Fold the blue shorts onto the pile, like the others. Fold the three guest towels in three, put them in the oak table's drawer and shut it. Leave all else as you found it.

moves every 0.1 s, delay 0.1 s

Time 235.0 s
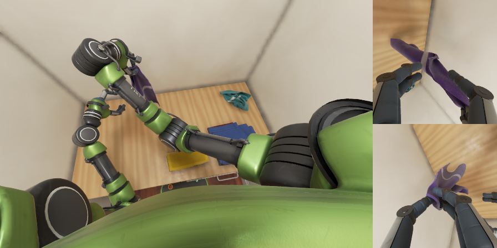C564 R444605370506591542481542411000t500496646i512504646m488505648e492618295 L418635348526557578474426563050t500534645i512467646m488467646e449652227 E488564

hold
hold
hold
hold
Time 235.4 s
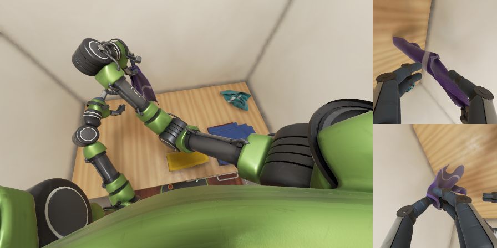C564 R444605370506591542481542411000t500496646i512504646m488505648e492618295 L418635348526557578474426563050t500534645i512467646m488467646e449652227 E488564

hold
hold
hold
hold
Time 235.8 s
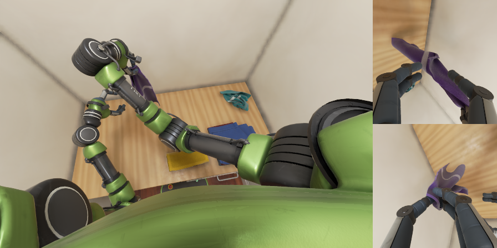C564 R444605370506591542481542411000t500496646i512504646m488505648e492618295 L418635348526557578474426563050t500534645i512467646m488467646e449652227 E488564

hold
hold
hold
hold
